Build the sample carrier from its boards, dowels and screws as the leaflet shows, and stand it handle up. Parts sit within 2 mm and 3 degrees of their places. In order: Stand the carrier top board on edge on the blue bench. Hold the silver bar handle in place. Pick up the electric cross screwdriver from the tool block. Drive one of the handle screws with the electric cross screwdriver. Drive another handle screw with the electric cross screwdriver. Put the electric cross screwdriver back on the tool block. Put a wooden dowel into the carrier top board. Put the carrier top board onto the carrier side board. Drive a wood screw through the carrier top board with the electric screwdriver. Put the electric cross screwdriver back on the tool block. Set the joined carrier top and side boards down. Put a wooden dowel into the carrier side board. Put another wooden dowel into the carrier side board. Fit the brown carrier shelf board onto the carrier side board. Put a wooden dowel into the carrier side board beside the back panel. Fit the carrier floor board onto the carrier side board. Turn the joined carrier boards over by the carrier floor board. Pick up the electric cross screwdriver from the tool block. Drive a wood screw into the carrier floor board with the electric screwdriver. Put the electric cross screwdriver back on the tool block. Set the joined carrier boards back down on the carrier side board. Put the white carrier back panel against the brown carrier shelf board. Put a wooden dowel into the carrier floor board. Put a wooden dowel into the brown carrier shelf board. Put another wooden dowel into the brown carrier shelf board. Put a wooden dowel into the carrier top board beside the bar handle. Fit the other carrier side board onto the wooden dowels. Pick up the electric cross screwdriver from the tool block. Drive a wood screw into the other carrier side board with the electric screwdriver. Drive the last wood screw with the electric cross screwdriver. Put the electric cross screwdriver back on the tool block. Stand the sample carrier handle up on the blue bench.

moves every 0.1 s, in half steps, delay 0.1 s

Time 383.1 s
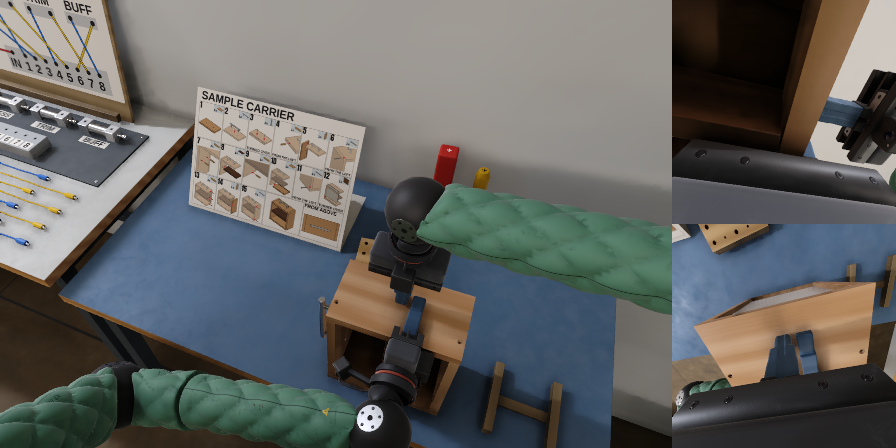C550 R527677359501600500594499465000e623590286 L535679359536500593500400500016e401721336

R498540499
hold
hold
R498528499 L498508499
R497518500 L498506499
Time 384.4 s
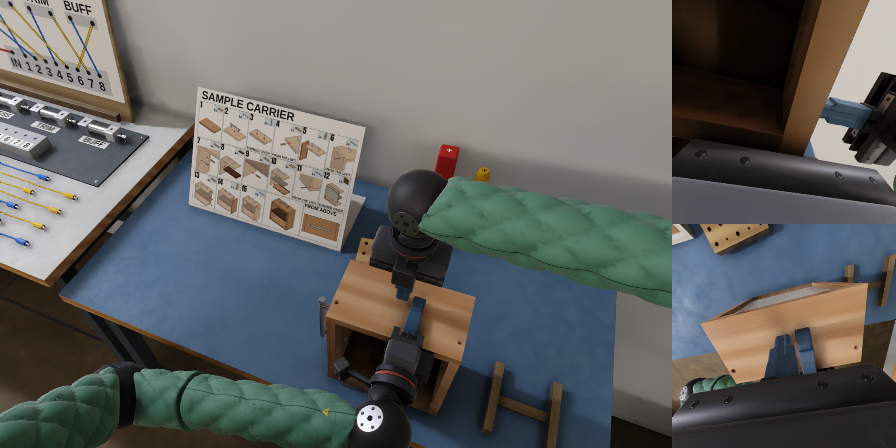C550 R528674360500600500594500465000e623588285 L535679359536500593500400500016e401721336

hold
hold
R496498499
R496500499
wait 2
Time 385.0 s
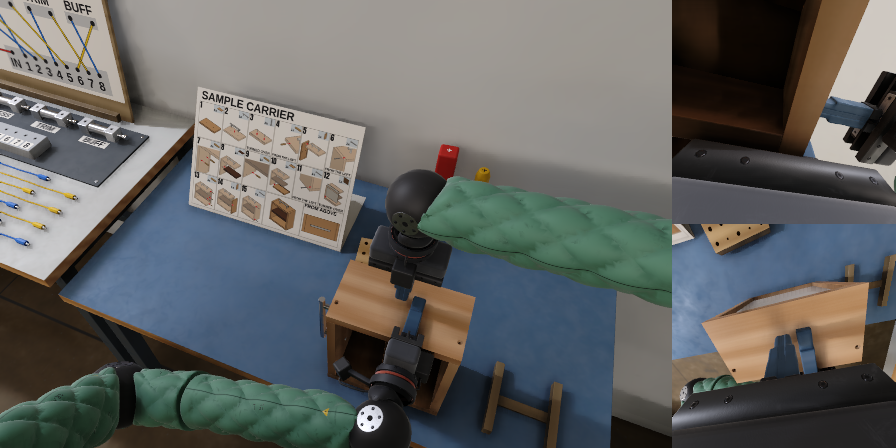C550 R527674360500600500593500465000e623588285 L535679359536500593500400500016e401721336

hold
L497496497500500500500
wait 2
R496496499
R497482503500502500540 L497498497500500500528
R501448514500506500540 L497500497
R510432535500516500540 L495500496
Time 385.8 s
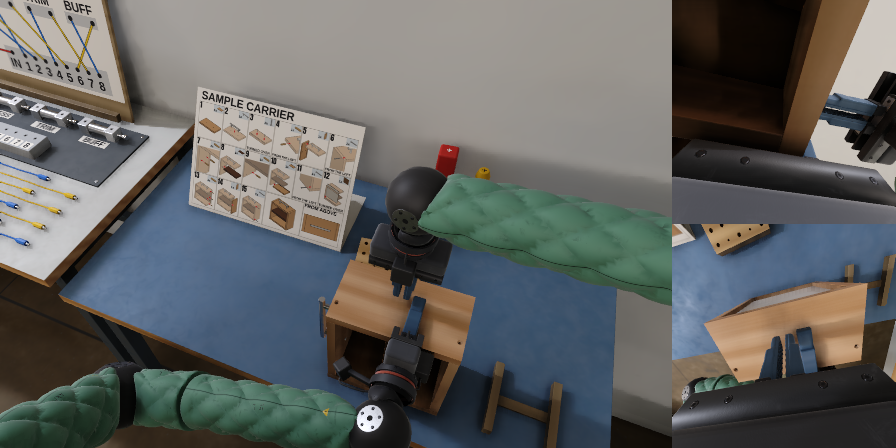C550 R528670361500600500593500463028e623586284 L535679359536500593500400500040e401722336

R523458566500532500530e483488520 L495500496
R533488595500544500500e476502535 L497500497
R536504603500546500500e473512542 L497500495
R537504606501548498500e469514547 L493498484
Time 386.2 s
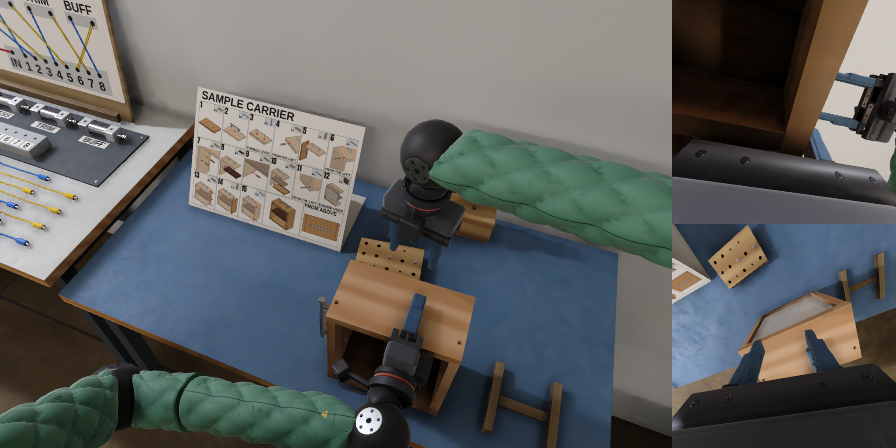C550 R534665378500600500579500439058e619584289 L535680358536500593500400500044e400722335

R536504603501548498500e465512549 L484496460
R536502603501550498500e461516553 L475496443
R536502603501548498500e458518553 L473498436
R536502603501548498500e454522558 L473498436e495514478
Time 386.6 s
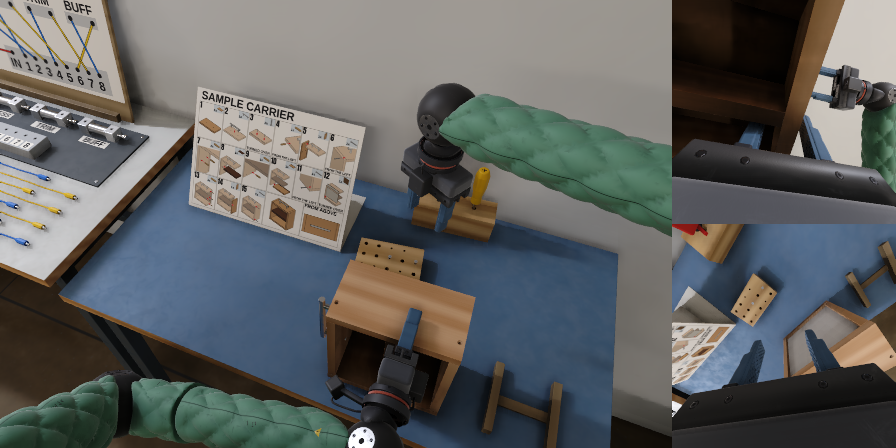C550 R542666400500600499553499415058e612585298 L531680348536500593500400500044e399725331

R536504603501548498500e450526560 L474498437e497514479
R537504606501548498500e445526563 L475492443e498510480
R537504606503548500500e438528565 L473478451e500508487
R536504603503548500500e434532567 L470454470
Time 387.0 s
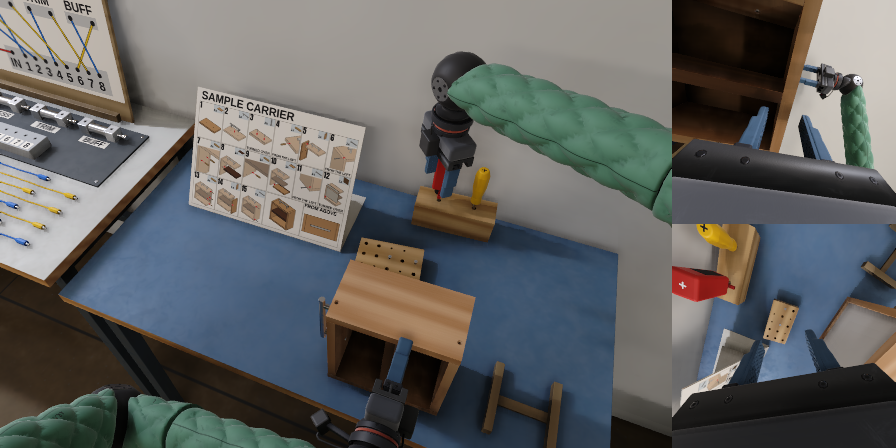C550 R550667423500600499521499402058e603589309 L526678337536500593500400500044e399727327

R536502603501548498500e424536569 L467424502500500500500e504508485
R536504603501548498500e414540574 L459410534497500500500e498506490
R535506602501548498500e402546577 L445422556496500502500e477490518
R533512595501544498500e395554576 L434436570493500502500e456472544
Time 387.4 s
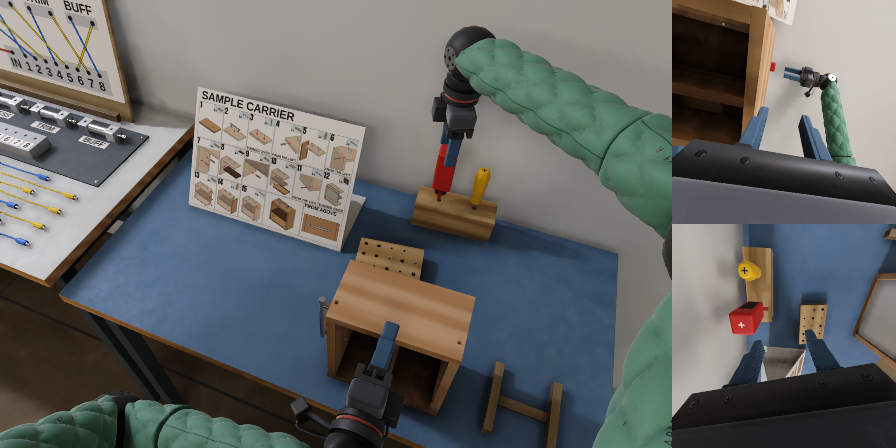C550 R559668445499600499487499401058e587594322 L518662342536502593501400502044e398728326

R522534570501532498500 L427458578492500504500e435466547
R514542546503522497500 L424468582489500504500e422464544
R507528516 L422480584488500505500e413462539
L424484582484500507500e414460535
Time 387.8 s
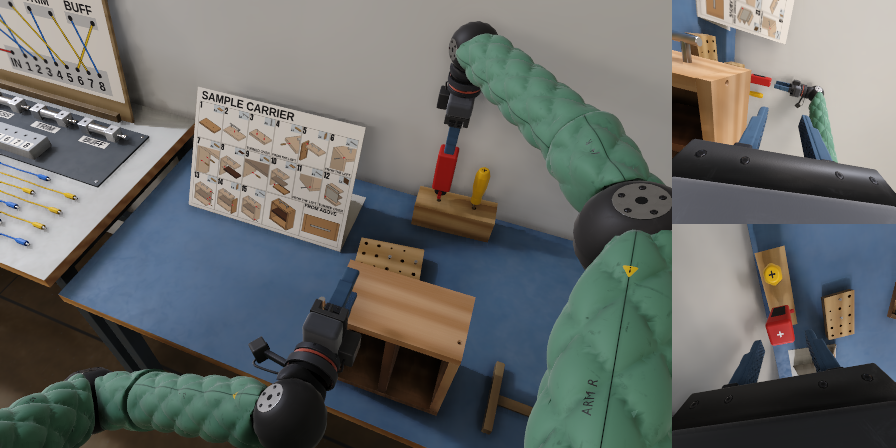C550 R562675456500600499470499405058e576602330 L502656359536511593504401510044e384721335

L424492582477500509500e416458532
L424498582473500511500e420456530
L422504584467500514500e427454528
L421510585460500516500e436454527
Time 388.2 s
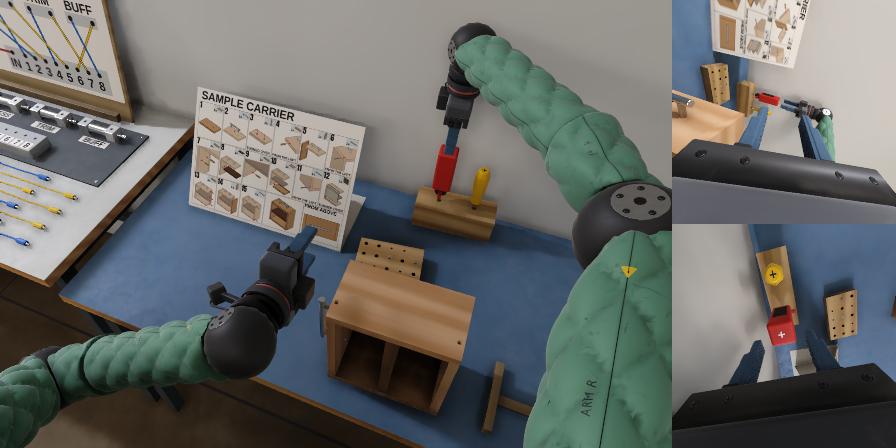C550 R562675455500600500470500405058e577601329 L486656377535531589512405529044e367712341

L422516581455498517500e446454528
L426524573449500520500e449446536
L431530564444500524500e461446538
L435538556440500525500e479454535
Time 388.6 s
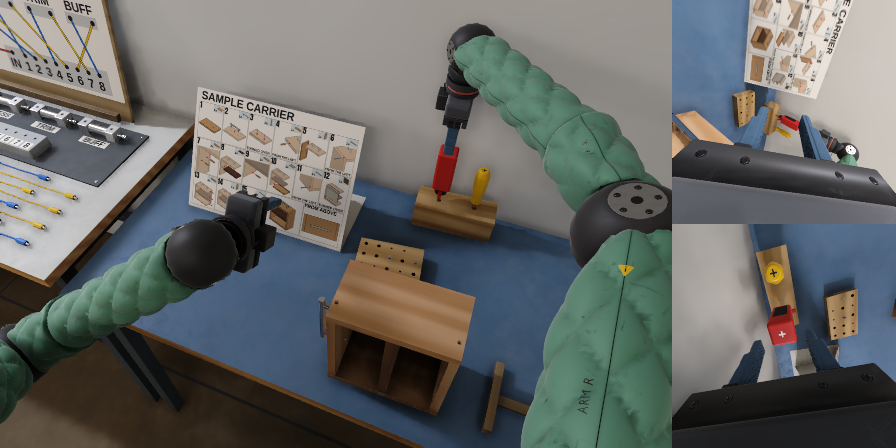C550 R562675456500600500470500405058e577601329 L472660392529560575522420555044e358705346

L450548539437502526500e478446539
L462552523437502526500e468424551
L470554511438500524500e464410556
L473558504437500526500e472410552
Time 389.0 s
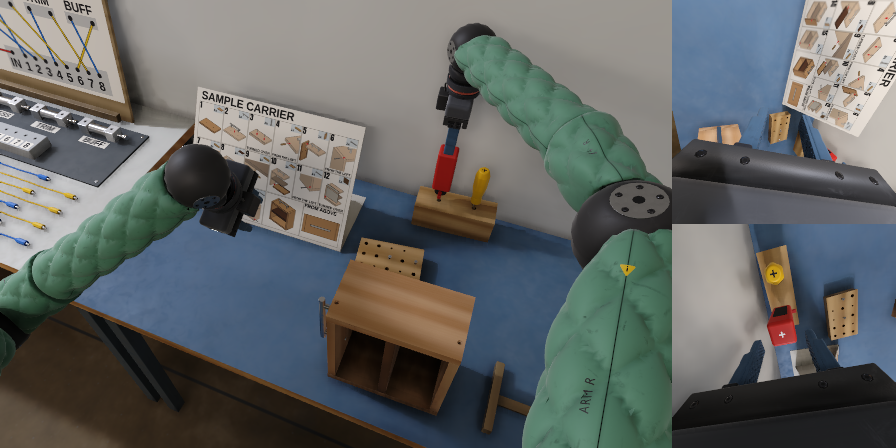C550 R562675456500600500470500405058e577601329 L461672400514593535535462586044e349686357

L478558498437502526500e484418547
L483546496446502520500e494432539
L491524495470500511500e501466521
Le506492508
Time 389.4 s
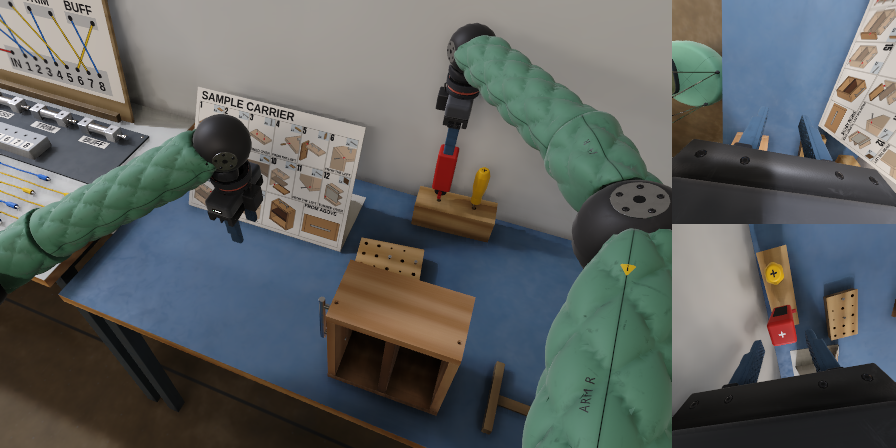C550 R562676456500600500470500405058e577601329 L457682401500600502538498592044e346674363

hold
hold
hold
hold
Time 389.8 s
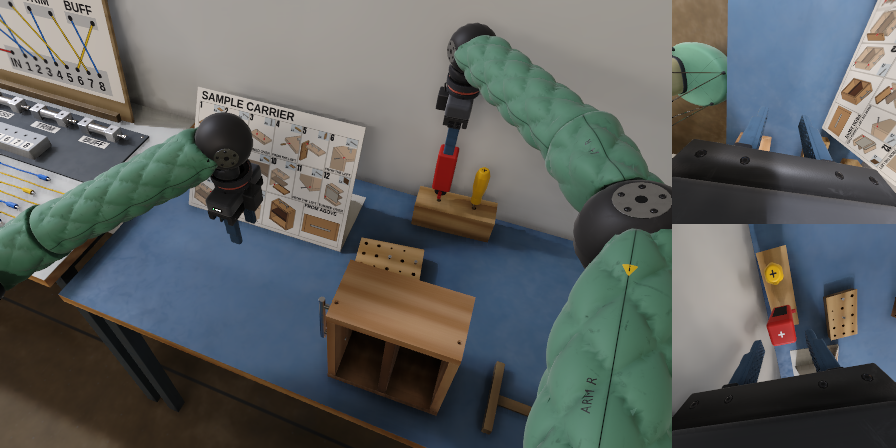C550 R562675456500600500470500405058e577601329 L457682400500600500538500592044e345673364

L504498498
L504498498
hold
hold
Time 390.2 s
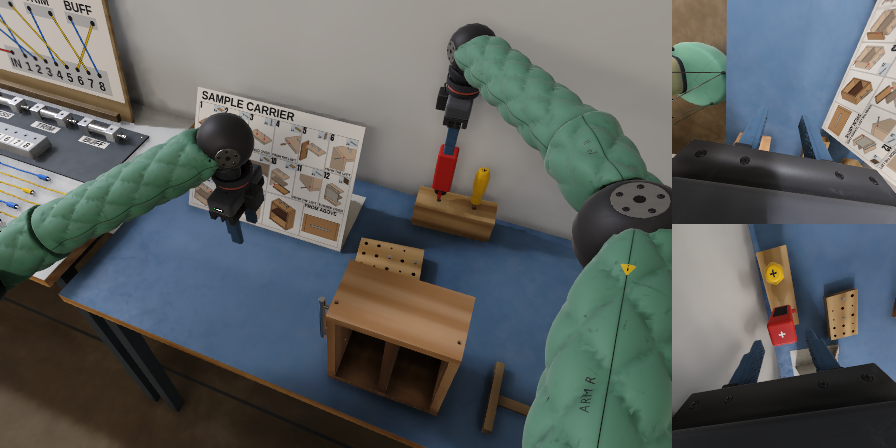C550 R562675456500600500470500405058e577601329 L457683401500600500538500592044e346673364

R503532497
R501572498
R501604498
R503606497e451584527 L503498500
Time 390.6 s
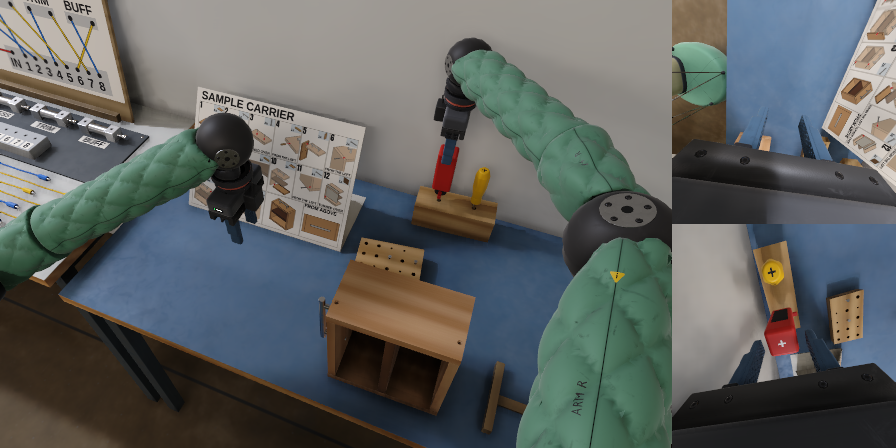C550 R562688456500600500470500405058e576609330 L457682401500600500538500592044e346673364

R501584496e451570524
R499550494e455552523
R499520494
hold
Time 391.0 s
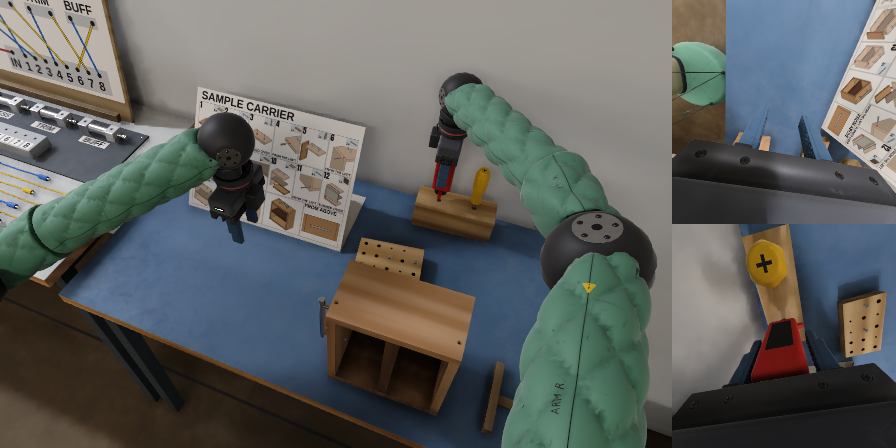C550 R562702456500600500470500405058e574616331 L458683401500600500538500592044e346673364

hold
R501496496500500500460
R501498496500500500460
R501496496500500500460
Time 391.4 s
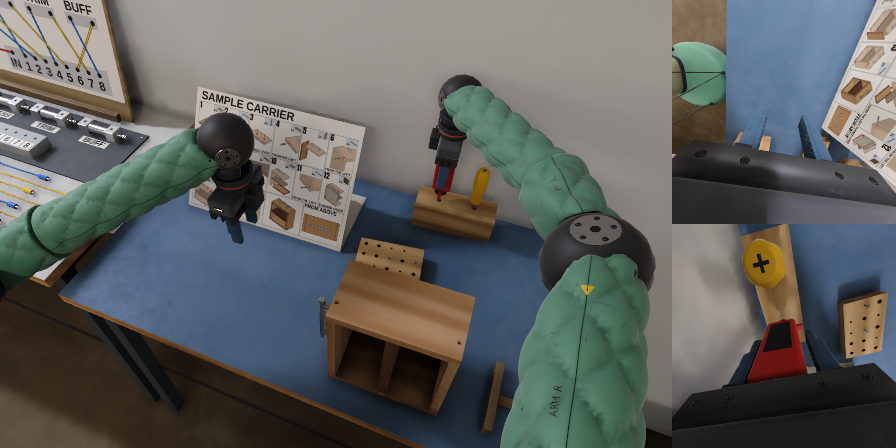C550 R562702456500600500470500405054e574616331 L458683401500600500538500592044e346673364

R501496496500500500460
R501494496502500501490
R501494496503500500490
R501494496501500498490
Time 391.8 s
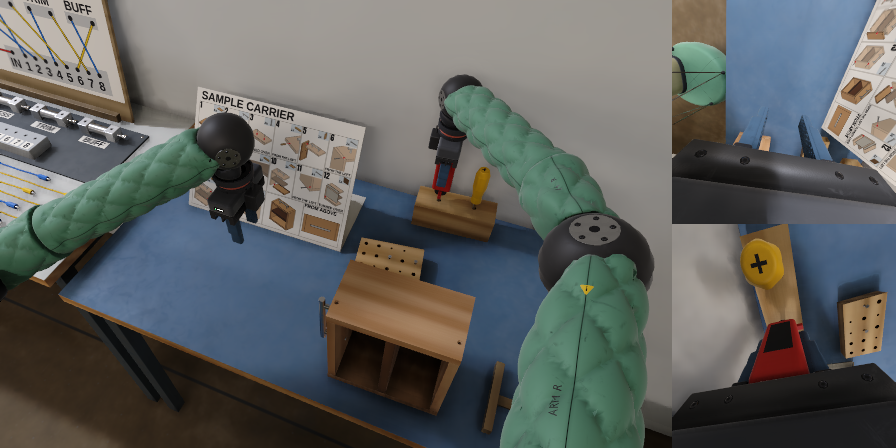C550 R562702456500600500470500405042e574616331 L458683401500600500538500592044e346673364

hold
hold
hold
hold
R501494496502500501500
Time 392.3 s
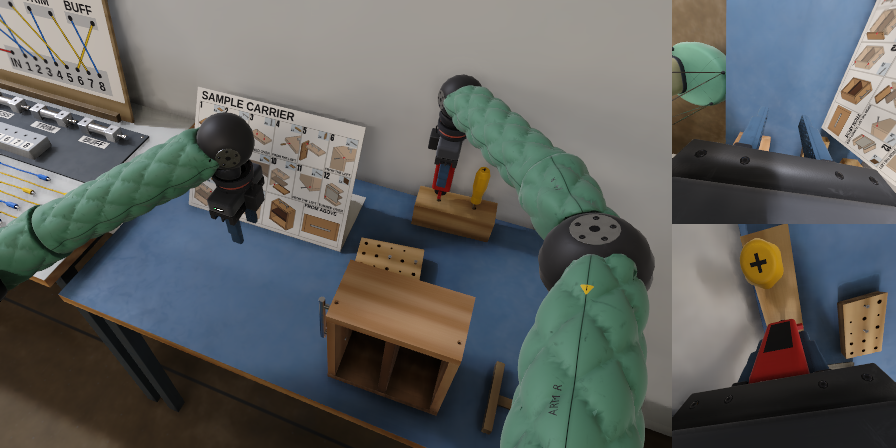C550 R562702456500600499470500405042e574616331 L458683401500600500538500592044e346673364

hold
hold
hold
R501460496
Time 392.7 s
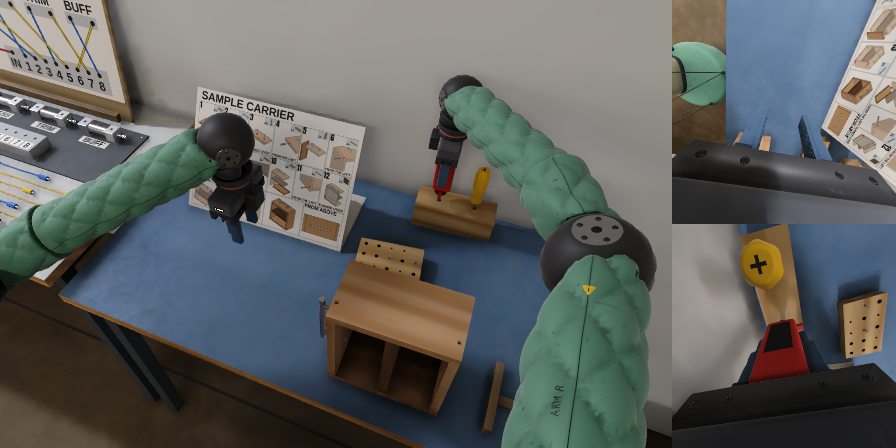C550 R562702456500600500470500405042e574616331 L458683401500600500538500592044e346673364

R501426496
R503402497e477468512
R498408493
R484408476500488500500
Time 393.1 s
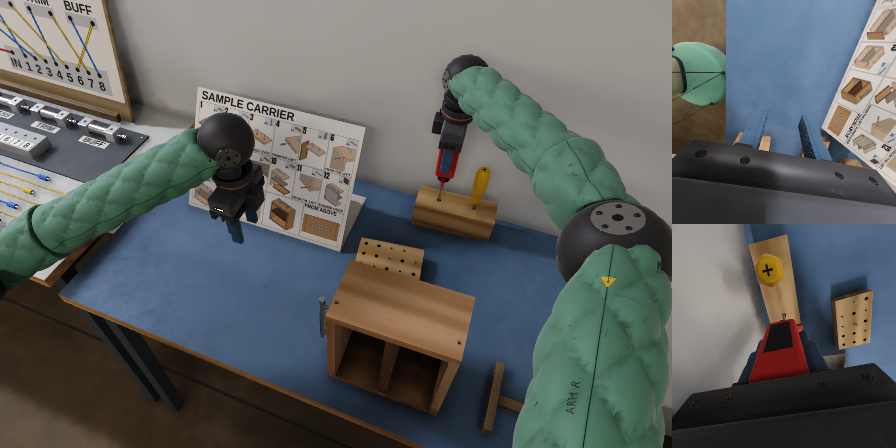C550 R562685456500600500470500405042e577606330 L458682401500600500538500592044e346672364

R466422453500474500500
R452430439500464500500e528460479
R444442430499460502500e526464478
R438460422499456502500e525478482
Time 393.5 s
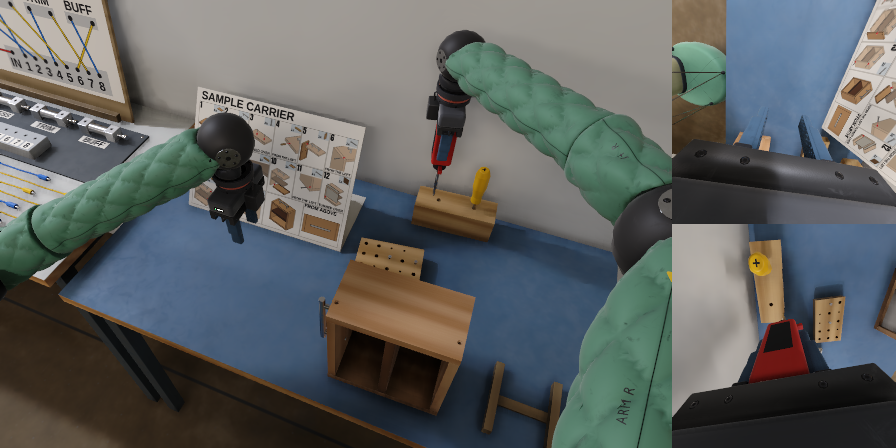C550 R555673447500600501489501401042e585598324 L458683401500600500538500592044e346673364

R433476418499452502500e527490481
R433502418499452502500e520506488
R436522421499452502500e517514488
R442544426499456502500e512526495
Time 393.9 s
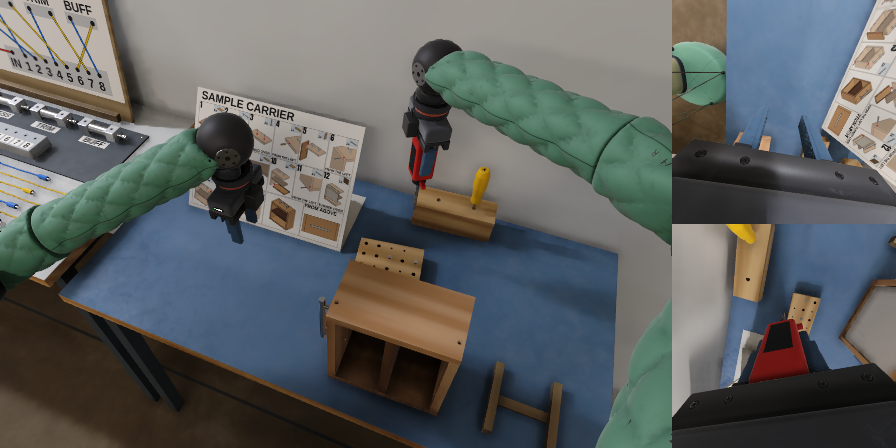C550 R541671430500600500522500402042e594591317 L457682401500600500538500592044e346673364

R450558435499462502500e506538502
R463568454499474502500e498544509
R481564473499486502500
R493540486500494500500
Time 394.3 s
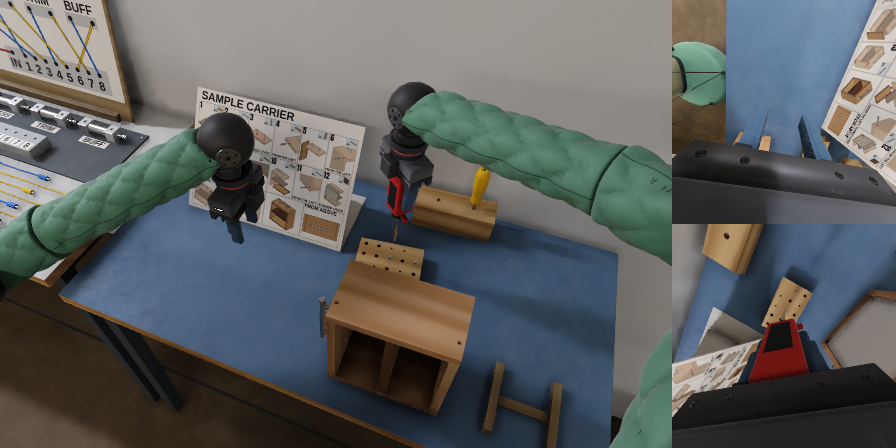C550 R532685419499600499545500411042e598597315 L458683401500600500538500592044e346673364

hold
hold
R499494494
hold
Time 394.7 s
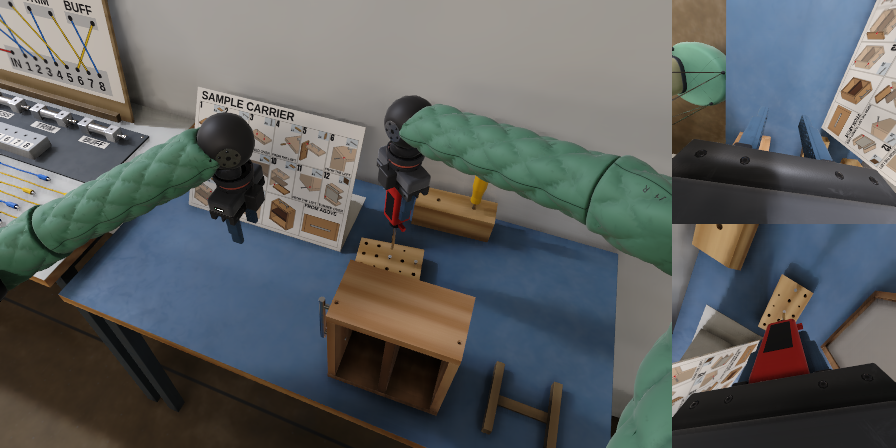C550 R531687419499600500546500411042e598598315 L458683401500600500538500592044e346673364

hold
R504496498
hold
R505494497
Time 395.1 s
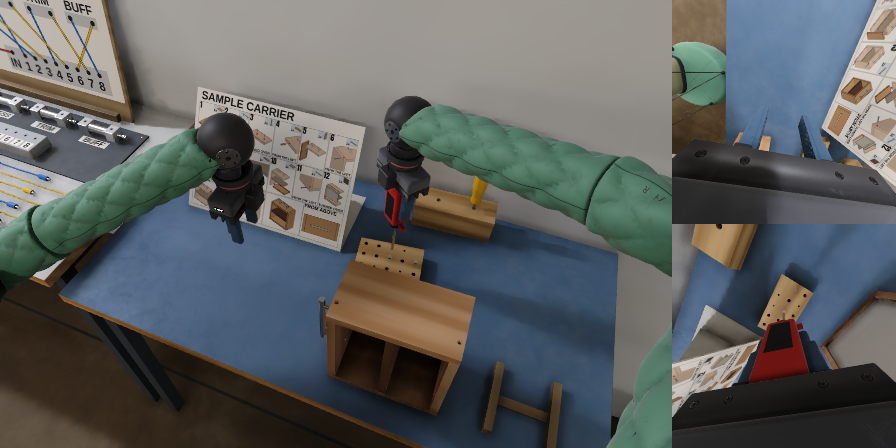C550 R532688419499600500546500411042e598598315 L458683401500600500538500592044e346673364

hold
hold
hold
R495510496500504500500
R494524495500508500500
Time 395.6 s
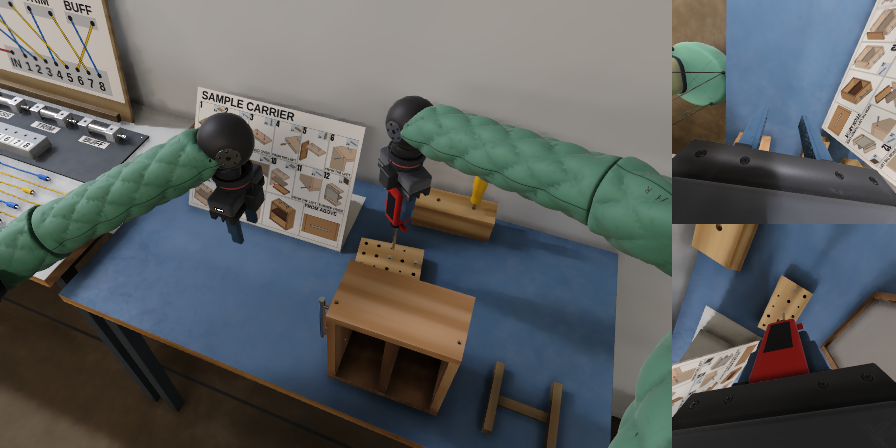C550 R532688419499600500546500411042e598599315 L458683401500600500538500592044e346673364

R494526495
R500512497500504500500
R500504497
R501502496
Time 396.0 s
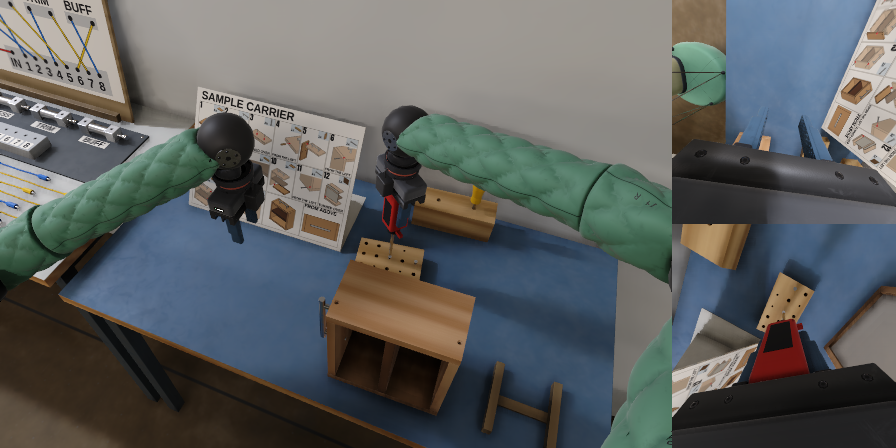C550 R531693418499600500542500409042e598601315 L458683401500600500538500592044e346673364

R501500496
hold
hold
hold
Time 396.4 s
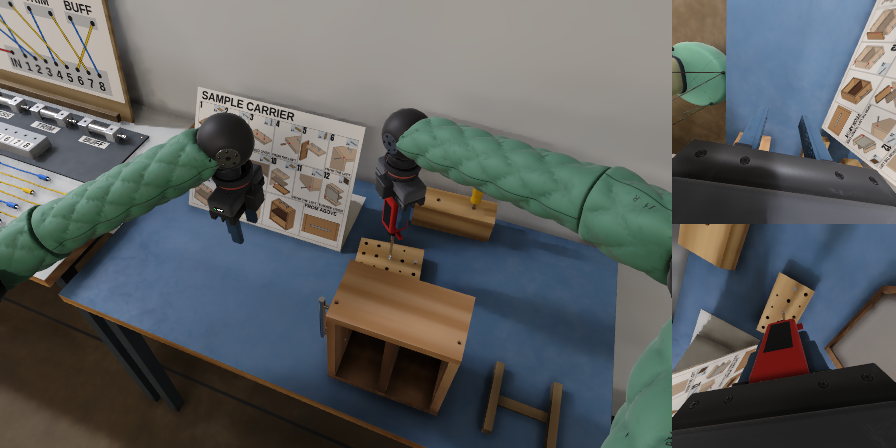C550 R531694418499600500542500409042e598602315 L458683401500600500538500592044e346673364

R500498497
hold
R501498496
hold
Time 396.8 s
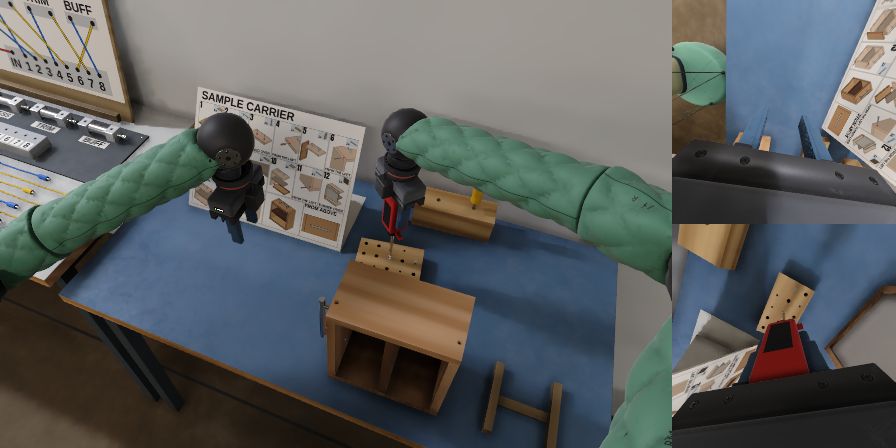C550 R531694418499600500542500409042e597602316 L458683401500600500538500592044e346673364

hold
hold
R501494498
R500490497e487502510
R500484497
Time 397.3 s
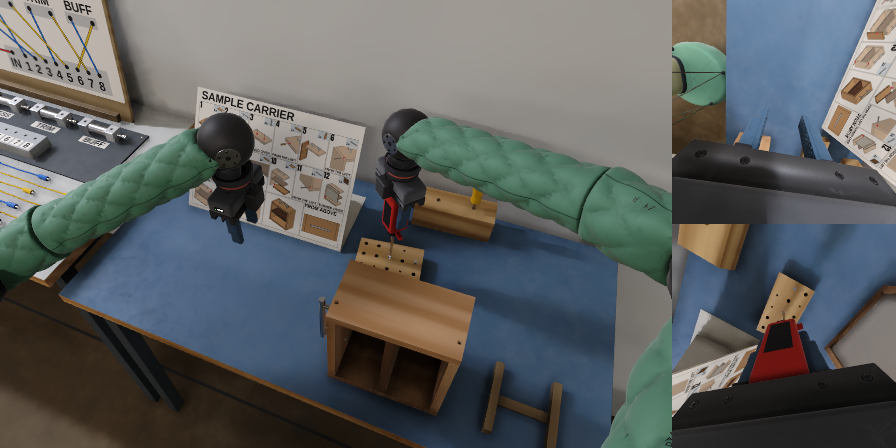C550 R531694418499600500542500409042e597601316 L458683401500600500538500592044e346673364

R501474496
R501466496
R503460497
R503454497
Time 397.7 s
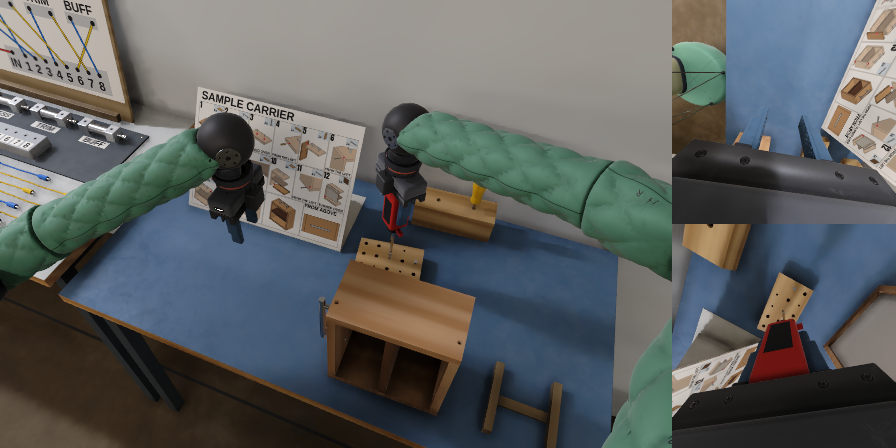C550 R531689418499600500542500409042e598598315 L458683401500600500538500592044e346673364

R501450498
R501464498e488492508
hold
R500494497
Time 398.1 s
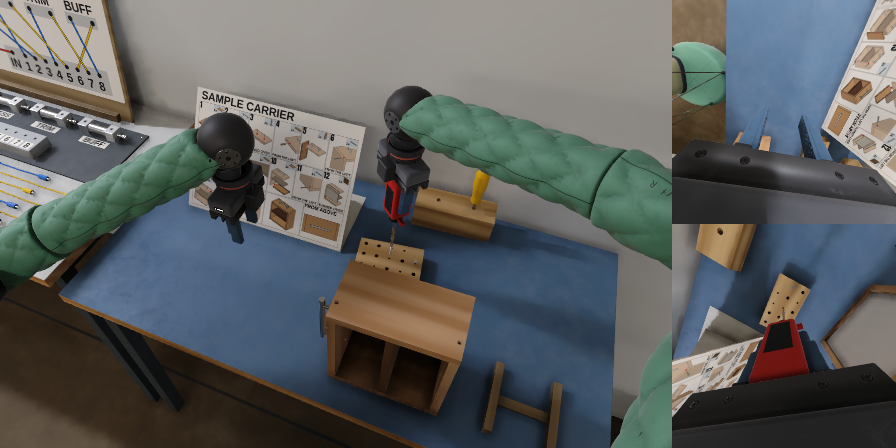C550 R531682418499600500542500409042e598595314 L458683401500600500538500592044e346673364

hold
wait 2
R503494497
hold
R503494497
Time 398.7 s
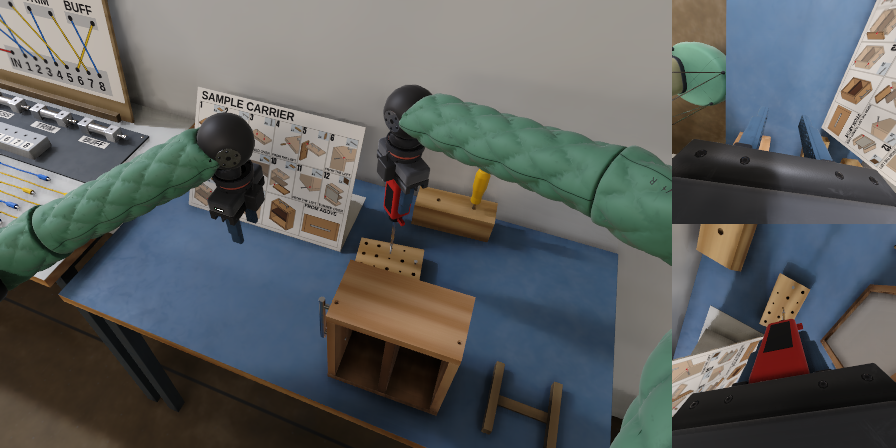C550 R531682418499600499542500409042e598595314 L458683401500600500538500592044e346673364

R501494496
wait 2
R491458474500494500500
R479422454500490500500
R472398440500488500500e510452482
